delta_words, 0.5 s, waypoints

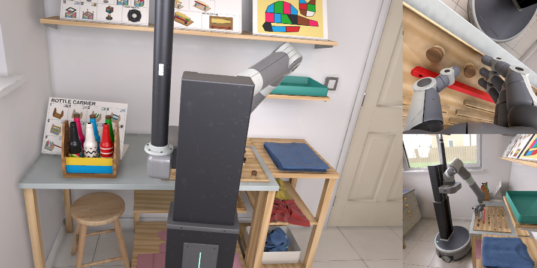R 180 775 1429, -11 99 -8, -81 -14 -58, 44, tips 0 -35 176, 30 33 178, 0 33 178, -30 33 178. Base. Camera 814, 3 38 92, 100 -9 0

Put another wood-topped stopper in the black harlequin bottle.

R right 0 tipaway 0 close 20t500510500i500500500m500490501r500500500 B500500500
